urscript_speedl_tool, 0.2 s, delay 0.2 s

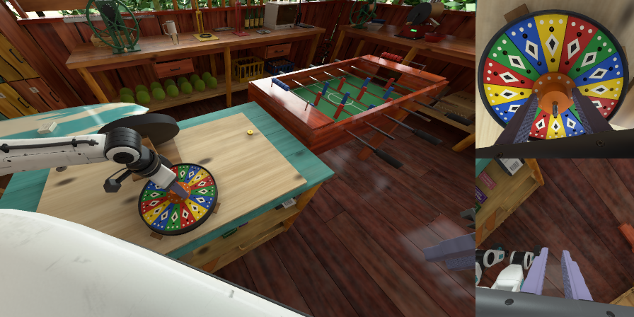R 415 374 59, 0 100 0, 92 0 -39, 25. L -213 490 284, 11 98 16, -83 0 56, 62. Base. Head 18 49. Camera 557, 0 75 66, 100 0 0

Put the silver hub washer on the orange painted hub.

speedl(in_tool([0.000, 0.000, 0.000, 0.00, 0.00, 0.00]), a=5) # right
rq_move(206) # right
speedl(in_tool([-0.042, 0.002, -0.205, 0.00, 0.00, 0.00]), a=5) # left
rq_move(131) # left
set_base([0.000, 0.000, 0.00])
set_head([0.00, 0.00])
